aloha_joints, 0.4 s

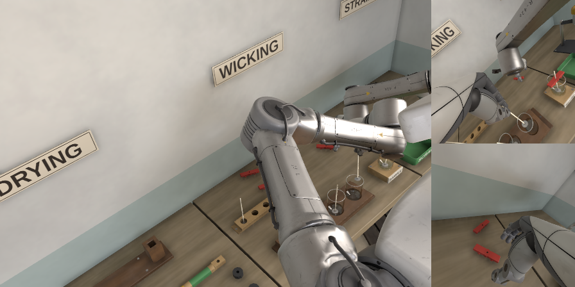R joints 50 72 -71 89 -142 56 -74, 648 -473 46, 19 10 -98, 62 -78 4, 69, tips 12 8 134, 25 93 135, 7 94 135, -11 94 131. L joints 105 -3 -93 99 57 -79 118, 444 -314 222, 1 -1 -100, -97 25 -1, 0, tips 17 -43 134, 17 -59 136, 7 -47 77, -11 -43 68. Torso joints 779. Base. Camera -53 475 1040, 66 -40 -64, -61 -78 -14
[1.832, -0.059, -1.618, 1.725, 1.000, -1.385, 2.056, 0.00, 0.017, -0.043, 0.134, 0.017, -0.059, 0.136, 0.007, -0.047, 0.077, -0.011, -0.043, 0.068, 0.878, 1.250, -1.238, 1.546, -2.478, 0.981, -1.290, 0.67, 0.012, 0.008, 0.134, 0.025, 0.093, 0.135, 0.007, 0.094, 0.135, -0.011, 0.094, 0.131, 0.779, 0.000, 0.000, 0.000]

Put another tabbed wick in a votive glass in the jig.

[1.731, -0.121, -1.737, 1.700, 0.818, -1.400, 2.148, 0.00, 0.017, -0.045, 0.133, 0.018, -0.056, 0.135, 0.007, -0.047, 0.077, -0.011, -0.043, 0.069, 0.878, 1.251, -1.238, 1.547, -2.477, 0.982, -1.291, 0.67, 0.012, 0.008, 0.134, 0.025, 0.093, 0.135, 0.007, 0.093, 0.135, -0.011, 0.095, 0.131, 0.778, 0.000, 0.000, 0.000]
